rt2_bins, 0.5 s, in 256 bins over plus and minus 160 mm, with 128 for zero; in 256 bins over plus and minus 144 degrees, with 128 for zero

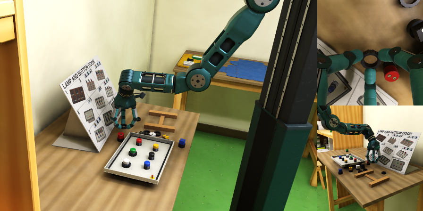R 470 -217 46, 1 0 -100, 4 100 0, 26, tips 0 -21 152, 19 11 152, -18 10 152. Base. Camera 643 970 696, -24 -88 -42, -97 22 9

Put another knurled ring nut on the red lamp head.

0 128 128 143 128 128 128 236 128 128 128 128 128 128 128 128 128 128 128 128
